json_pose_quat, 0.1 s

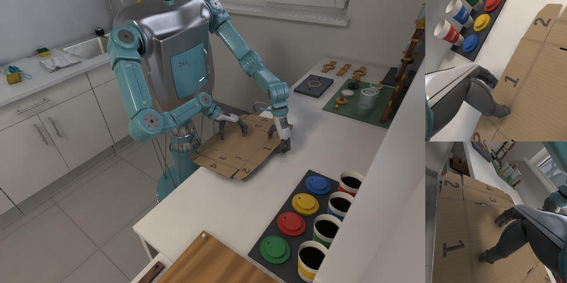R 342 3 16, 15 1 -99, 70 70 11, 81, tips 14 -2 125, 21 94 125, 4 94 125. L 533 36 31, -32 13 -94, -86 37 34, 60, tips 15 -9 125, 21 -84 125, 4 -84 126. Base. Camera 902 -749 743, -52 57 -63, 77 63 -7
{"right": {"position": [0.342, 0.003, 0.016], "rotation": [0.065, 0.385, 0.920, 0.035], "gripper": 0.081, "thumb": [0.014, -0.002, 0.125], "index": [0.021, 0.094, 0.125], "middle": [0.004, 0.094, 0.125]}, "left": {"position": [0.533, 0.036, 0.031], "rotation": [0.098, 0.543, -0.822, -0.145], "gripper": 0.060, "thumb": [0.015, -0.009, 0.125], "index": [0.021, -0.084, 0.125], "middle": [0.004, -0.084, 0.126]}, "base": [0.000, 0.000, 0.000]}

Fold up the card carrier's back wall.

{"right": {"position": [0.342, 0.001, 0.009], "rotation": [0.063, 0.383, 0.921, 0.033], "gripper": 0.079, "thumb": [0.015, 0.001, 0.125], "middle": [0.004, 0.096, 0.126]}, "left": {"position": [0.534, 0.036, 0.028], "rotation": [0.097, 0.543, -0.822, -0.143], "gripper": 0.061, "middle": [0.004, -0.085, 0.126]}}
